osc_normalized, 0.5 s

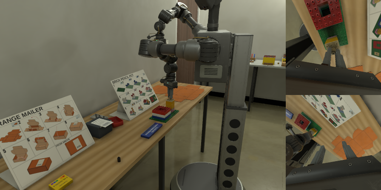R 420 -238 399, 0 0 -100, 64 -77 0, 55. L 308 -74 122, 0 0 -100, 70 -72 0, 14. Base. Camera 70 1379 633, 28 -91 -32, -96 -28 -3

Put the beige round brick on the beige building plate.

[0.000, 0.000, 0.000, 0.000, 0.000, 0.000, -0.01, 0.002, 0.002, -0.051, 0.000, 0.000, 0.000, 1.00, 0.000, 0.000, 0.000]
